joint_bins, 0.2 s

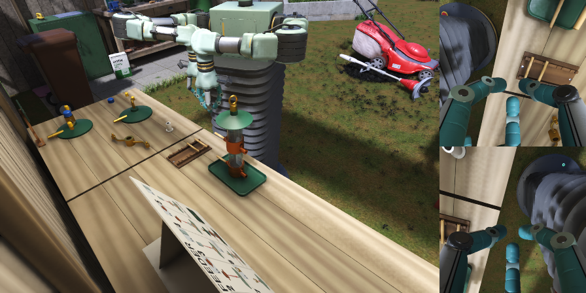R joints 102 28 -98 142 -115 96 116, 299 -100 160, 0 0 -100, -84 54 0, 18, tips 0 -17 147, 15 9 147, -14 8 146. L joints 98 18 -92 110 -117 106 84, 420 22 180, -1 0 -100, 90 44 0, 19, tips 0 17 147, 16 -9 147, -15 -9 146. Torso joints 395. Base. Camera 1158 498 663, -68 -41 -61, -47 88 -7

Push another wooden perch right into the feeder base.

128 128 128 128 128 128 128 33 128 128 128 128 128 128 128 128 128 124 121 120 112 127 117 93 34 128 128 128 128 128 128 128 128 128 128 128 128 128
